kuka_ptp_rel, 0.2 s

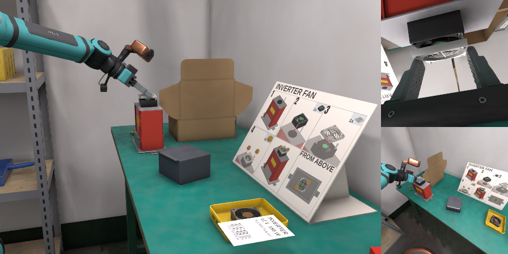R joints -10 -9 113 -46 43 65, 698 1 205, 67 -38 -64, 49 87 0, 59. Camera -136 -1016 411, 70 67 -25, 69 -72 0

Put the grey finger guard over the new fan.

PTP_REL {A1 -0.06, A2 -0.03, A3 0.50, A4 -0.40, A5 -0.29, A6 0.56}
GRIP(49.6)
